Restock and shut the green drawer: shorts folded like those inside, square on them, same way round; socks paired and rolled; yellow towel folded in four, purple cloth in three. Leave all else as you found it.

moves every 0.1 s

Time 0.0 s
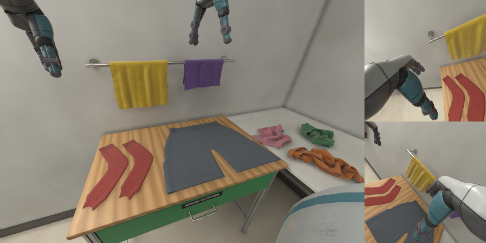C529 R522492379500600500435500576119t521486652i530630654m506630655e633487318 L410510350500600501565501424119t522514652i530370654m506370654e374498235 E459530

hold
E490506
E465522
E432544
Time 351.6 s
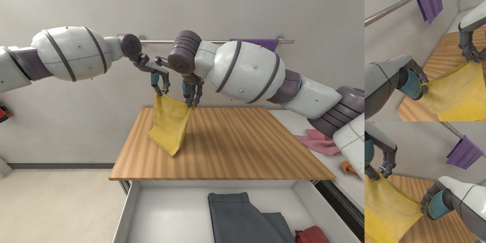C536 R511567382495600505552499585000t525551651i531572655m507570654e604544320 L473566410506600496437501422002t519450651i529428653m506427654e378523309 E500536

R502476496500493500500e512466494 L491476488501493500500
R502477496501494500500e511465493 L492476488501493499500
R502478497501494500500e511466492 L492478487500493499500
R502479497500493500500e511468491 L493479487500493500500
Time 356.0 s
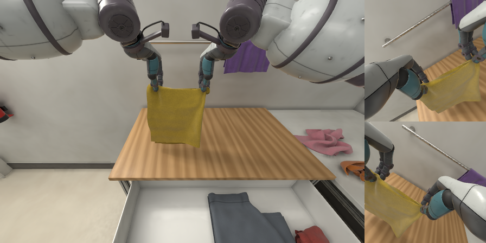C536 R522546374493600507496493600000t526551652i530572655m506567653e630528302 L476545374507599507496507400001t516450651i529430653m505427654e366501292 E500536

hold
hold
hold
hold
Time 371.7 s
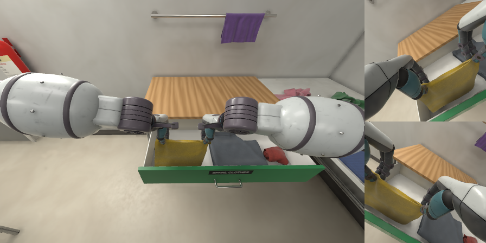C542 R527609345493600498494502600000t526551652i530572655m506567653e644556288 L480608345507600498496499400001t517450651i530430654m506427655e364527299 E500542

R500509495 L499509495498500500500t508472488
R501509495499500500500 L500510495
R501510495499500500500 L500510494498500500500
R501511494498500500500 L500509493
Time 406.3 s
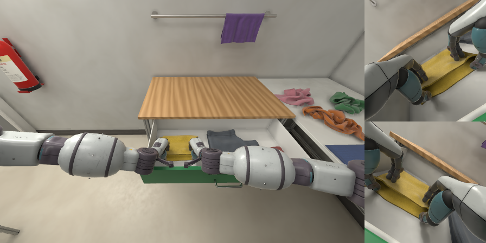C542 R516660363491597524491476597034t521531653i530586655m506586654e631590288 L476659362509597524492524403035t521469653i530415655m506414655e367563300 E500542

R500502500
hold
Rm500499501 L500502500
R500503500t500498501 L500503500i500499500
hold
Lt501501501
L500502501
Ri499500499 Lt501502501
Rt500501500i500498499m500498499 Lt500499500i500502500m500502500
R500503501501500500500t500503499 L500503502501500500500t500497500m500501500
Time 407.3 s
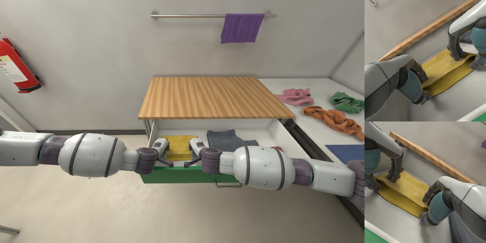C542 R516660363491597524491476597034t521531653i530585654m506585655e631590288 L476659362509597523492524403034t521469654i530414655m506414655e367563300 E500542

R500503502t501509498i500494499m500496498 L500503503502500500500t501490498i500506499m500503499
R499503503502500501500t501517496i500489498m500494498 L500502503502500500500t502481495i500511497m500506498
R499502503502500501500t502524493i500484496m500491497 L500502503502500499500t503474491i500517495m500509497
R499502502502500500500t502524491i500483495m500491497 L500502503502500499500t502475491i500517495m500510497
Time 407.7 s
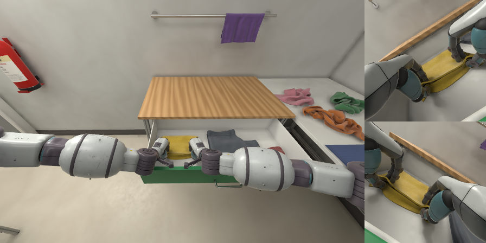C542 R516660364490596526491473596011t522547650i530576652m506580653e631591287 L476659363509596526492527404010t523452649i530424652m506420653e367564299 E500542

R500501502502500500500t502519493i499486496m501491498 L500501502502500500500i500513496e502501501
R500502502502501501500i499487496 L500502502502500500500t501484494i500514496m501507498e502500502
R500502503502501501500t502516494i499486496m500494499 L500502503502500500500t501483493i499515495
R499502503502500500500t502517493i500484495m500493498 L500502503502500500500t501483493m500507499
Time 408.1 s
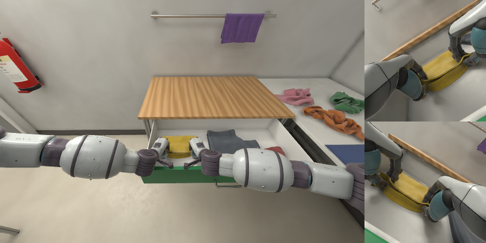C542 R516660365490595529492470595002t522551649i529574653m506574652e631592287 L476659365510595529492530405004t524449649i530425653m506424652e368564300 E500542

R499502504502500500500t502518493m500493498 L500501503502499500500t501482493i499516495
R500503503502500500500t502519492i500483494m500493498 L500502503502499500500t501481493i500517494m500507498
R500503503502500500500t502520492i499483494m500493498 L501502503502500500500m501507497
Rt502520492i499482494 L501502502502500500500t502480492i500518494m501508498
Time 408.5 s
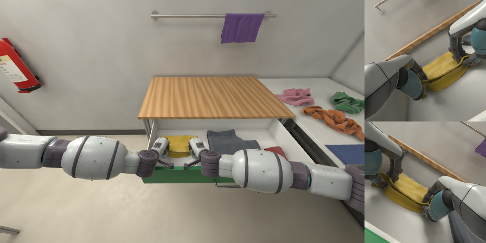C542 R516660366490594532492467594001t523551649i530573653m506571652e630593286 L476659366509594532493533406002t524448650i530425653m506426653e368565300 E500542

R500502502501500500500t502521492m501493498 L500502501502500500500m500508497
Ri500481493m501493497 Lt501480491i499519493
Rt502522491m501492497 Lt501479491i499519493m500509497
Rt502523490i500480492
Rm500491497
Lt502478491i500520493
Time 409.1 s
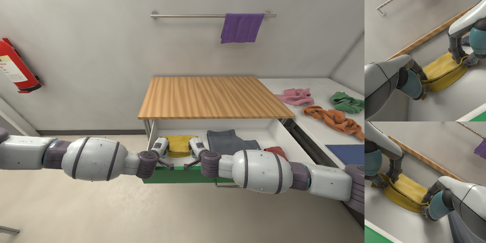C542 R516660366490594533492466594000t523551650i531573654m506570653e630593286 L476659366509594534493535406002t523449650i529426654m505427653e368566299 E500542

Rt502523490
R500503501500500500500i498480492 Lt502477490i500520492m501509496
Li500521492
R500502501 Lt502476490
R500501501 L500501501
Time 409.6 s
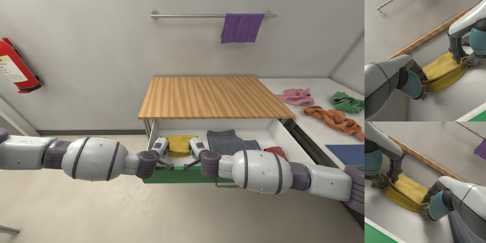C542 R516660366490594534492465593000t522551650i530573654m506570653e630593286 L476659366509594534493535406002t523449650i529426654m506427654e368566299 E500542

R500499501m501491496 L500499501m501510496
R501498501i500479492e501496502 L499497501
R501497501t503524490e501495502 L499496501
R500495501e501496502 L500495501t502476489i501522491
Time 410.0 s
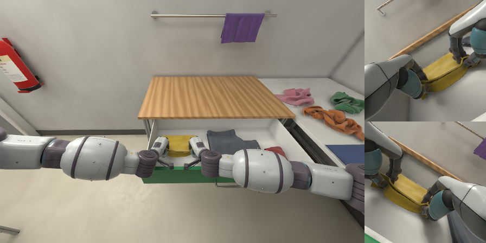C542 R516658366490594534492466594000t523551651i531572654m506569653e631592286 L476657366509594534493534406001t523448651i529425655m506427654e368565299 E500542

R499495501 L501495501
R500494501t502525489i498479491m500491496 L500494501
R500492503 L500492502
R500491504 L500492503
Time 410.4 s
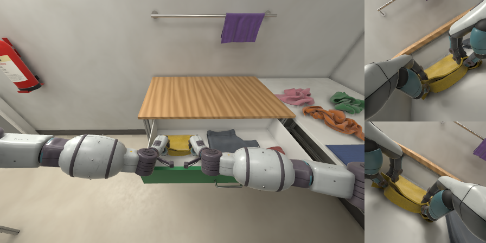C542 R516656367490594533492466594000t523551651i531572654m506569654e631591287 L476654366509594534493535406001t524448651i531426655m507428654e367564299 E500542

R500490505 L500491505e499492502
R500490505 L500490506e499491502
R500490506 L500489506e498491501
R500489507 L500489506e499492501
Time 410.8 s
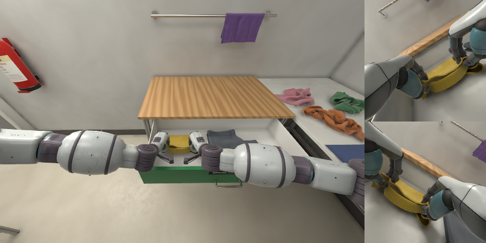C542 R516652369490594533492466594000t523551651i531572654m506569654e631589288 L476651368509594534493534406001t524448651i531426655m507428654e367561300 E500542

R500491506 L500491506e499494501
R500495503 L500495504e499495501
Le499499500
hold
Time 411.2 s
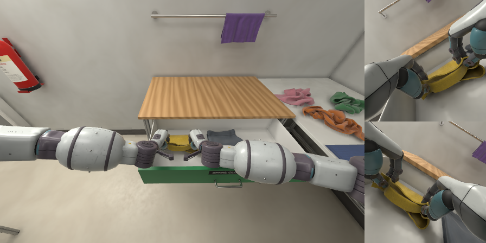C542 R516649371490594533492466594000t523551651i531572654m506569653e631588289 L476648370509594534493534406001t524448651i531426655m507428654e367559300 E500542

R500500500
hold
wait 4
R500498501 L500497501
R500495502501500500500t501519492i498482493m500493497 L500495502t500481493i498518494m500508497
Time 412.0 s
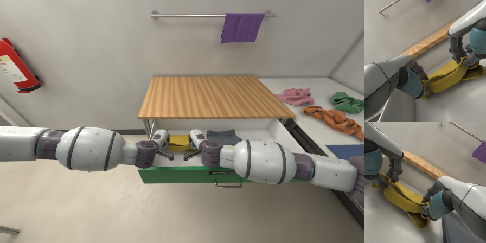C542 R516649371490594533492466594000t523551651i531572654m506569653e631587289 L476648370509594534493534406001t524448651i531426655m507428654e367559300 E500542

R500494502t501513495i498487495m500495498 L500494502501500499500t499488496i498513496m500506498
R500494502501500500500t500507498i499490497m500497499 L500494502t499493498i498510497m500504499
R500494502t500505499i499492498m501498499 L500494502501500500500t499495498i499509497
R500494502501500500500t500503499i500493498m501499499 L500494502t499496499i500507498m500503499
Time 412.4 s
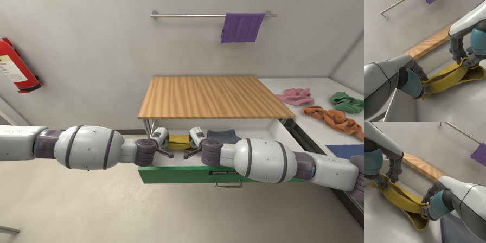C542 R516646372490593535492465593000t522550652i530572655m505569654e631587289 L476645371510593535493535407003t523450652i530426655m506428655e366558300 E500542

R501494502t500502500i499494499m500499500 L500495502501500500500t499497499i500506498
R500494503501500501500t500501500i500495499e501495502 L499494502t499498500i500504499m500502499
R500494503t500501500i500496499m500499500 L499494502501500500500
R500494502501501500500 L500494502501500500500t499498499m500501499
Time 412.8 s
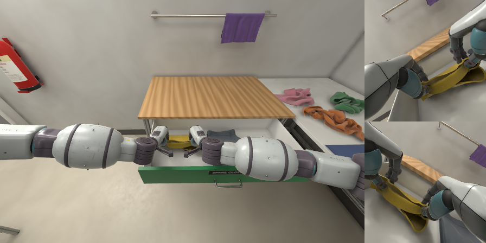C542 R516644373489593536492463593002t522548653i530571655m505569654e632585290 L476643372510593536493536407004t523453653i530428655m506428654e366558299 E500542

R500494502 L500495503501500500500t499498499i500502499e501495502
R500495502501500500500t500502500 L500495503
L500496502m500501500
R500499500t500502500
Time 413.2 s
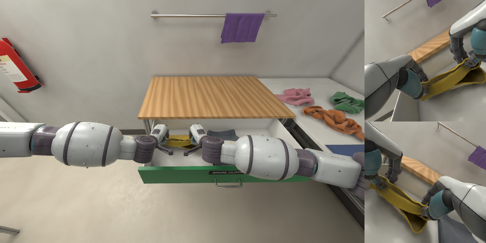C542 R516642374489592537492462592002t522547653i530571655m506569654e632585290 L476640373510593537493537407004t522453653i530428654m506428654e366556300 E500542

Lt499498500
Li500501500
hold
hold
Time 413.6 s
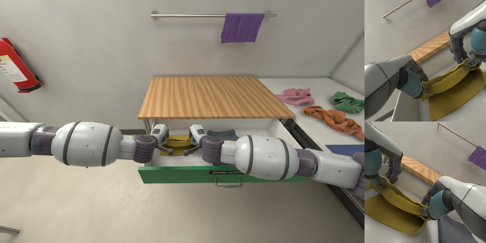C542 R516641374489592537492462592002t522547653i530571655m506569654e632585290 L476640373510593537493537407004t522453653i530428654m506428654e366556300 E500542

hold
R500507499t500505499i499496499m500498500 L500507498t500496498i500503499m500502499
R500513497t501514495i499490496m500495498 L500513497t501486495i499509497m500505498
R500513497t503525490i499483493m500491496 L500513497t503476490i499516494m500509496
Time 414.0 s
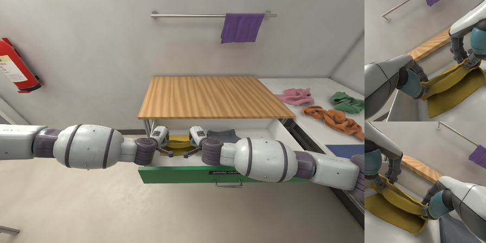C542 R516645373489592537492462592000t521548653i530570655m506568654e631586289 L476644373510593537493537407002t522452652i530430654m506430654e366558300 E500542

R500508499t504532486i499478491m501489495 L500508499t503471488i499519493m500510496
R500505499 L500504499t502480492i500513495m500506497
Lt501495498i500503499m500499500
Lt500506501i500496500m500495501
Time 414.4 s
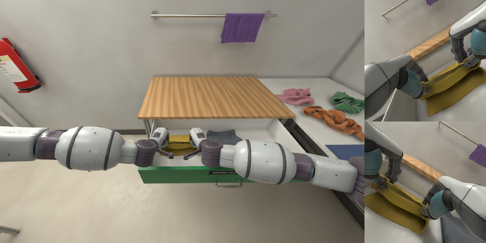C542 R516647373489592537492462592000t521549653i528569655m506566654e631588289 L476645372510592537493537407002t522452653i530430654m505430654e366559299 E500542

Ri501478490 Lt500507501m500495501
Lt499507501i500496501m501496501
hold
Rt504531486m500490495 Lt500501500i500499500
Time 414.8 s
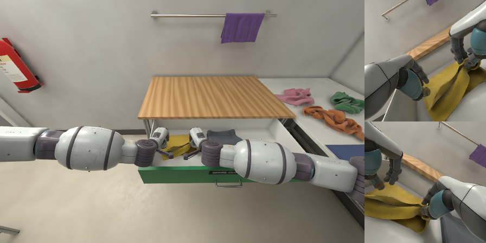C542 R516647373489592537492462592000t521549653i529569655m506567654e631588289 L476645372510593537493537407014t521459653i530425655m506425655e366559299 E500542

Lm500501500
hold
hold
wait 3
R500506496 L500500499t500503500i500497500m500496500
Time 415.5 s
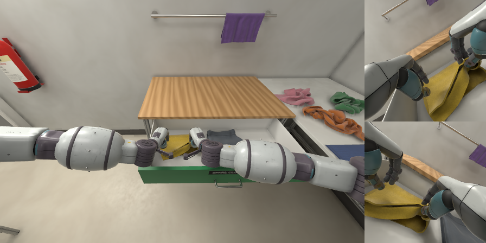C542 R516647373489592537492462592000t521549653i529569655m505566654e631588289 L476645372510593537493537407012t521459653i530425654m506426655e366559299 E500542

R501513492499500500500e501502497 Lt500507500i500493500m500493500
R501516490 L501500499t500508500i500492500m500491500
R501514491499500500500 L501499499499500500500
R500514491498500500500
